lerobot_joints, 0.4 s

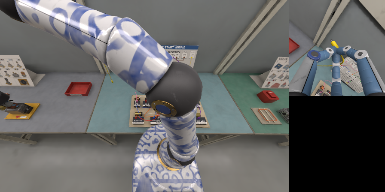R joints -57 14 7 66 -58 58 146, 488 439 632, 90 22 -38, 27 -96 9, 0, tips 0 -8 147, 7 4 144, -8 2 144. Torso joints 577. Base. Head 0 55. Camera 13 153 770, 57 0 -82, 0 -100 0
{"j1.pos": -56.7, "j2.pos": 14.4, "j3.pos": 7.5, "j4.pos": 65.5, "j5.pos": -57.9, "j6.pos": 58.3, "j7.pos": 146.5, "grip.pos": 0, "thumb_x.pos": 0.0, "thumb_y.pos": -8.2, "thumb_z.pos": 147.2, "index_x.pos": 6.6, "index_y.pos": 4.3, "index_z.pos": 143.9, "middle_x.pos": -7.9, "middle_y.pos": 2.1, "middle_z.pos": 144.0, "t1.pos": 577.0, "forward.pos": 0.0, "left.pos": 0.0, "turn_left.pos": 0.0, "pan.pos": 0.0, "tilt.pos": 55.0}

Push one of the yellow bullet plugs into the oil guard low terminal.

{"j1.pos": -56.6, "j2.pos": 14.2, "j3.pos": 7.5, "j4.pos": 65.7, "j5.pos": -57.9, "j6.pos": 58.2, "j7.pos": 146.5, "grip.pos": 0, "thumb_x.pos": 0.0, "thumb_y.pos": -4.9, "thumb_z.pos": 146.3, "index_x.pos": -5.3, "index_y.pos": 0.0, "index_z.pos": 136.2, "middle_x.pos": 3.5, "middle_y.pos": 0.1, "middle_z.pos": 137.9, "t1.pos": 577.0, "forward.pos": -7.3, "left.pos": -43.1, "turn_left.pos": 0.1, "pan.pos": 0.0, "tilt.pos": 55.0}
